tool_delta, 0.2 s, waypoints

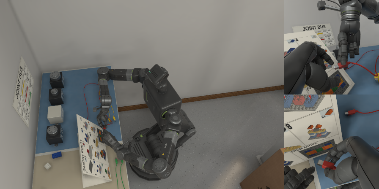R -227 1537 869, 33 71 -62, -71 62 33, 11, tips 15 32 124, 24 58 125, 7 58 125, -10 43 56, -22 41 51. L -205 1531 817, -36 62 70, 64 71 -29, 18, tips 15 -24 124, 15 -70 125, 6 -43 74, -10 -40 66, -21 -39 60. Base. Camera 1652, 3 79 61, 100 -3 0

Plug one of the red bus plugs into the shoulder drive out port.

R461563427481508509489t501512496i499494498m499494497r500500500l501500501 L501500493500500500499t500500500i500501500m500500500r500500500l500500500 B500500500
